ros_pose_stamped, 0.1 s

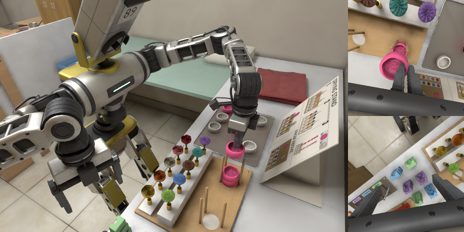R 309 -290 1048, 0 0 -100, 30 95 0, 110. L 491 109 981, 0 0 -100, -11 99 0, 8. Base. Camera 655 -426 1489, -49 63 -60, 81 59 -4
right_pose: {position: {x: 0.3094, y: -0.2904, z: 1.0475}, orientation: {x: 0.151, y: 0.988, z: 0.001, w: 0.001}}
right_gripper: {position: 0.1100}
left_pose: {position: {x: 0.4906, y: 0.1087, z: 0.9806}, orientation: {x: -0.054, y: 0.999, z: 0.000, w: 0.001}}
left_gripper: {position: 0.0077}
base: {forward: 0.0000, left: 0.0000, turn_left: 0.000}

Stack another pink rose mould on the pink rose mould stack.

left_pose: {position: {x: 0.4901, y: 0.1096, z: 0.9626}, orientation: {x: -0.054, y: 0.999, z: 0.000, w: 0.001}}
left_gripper: {position: 0.0059}
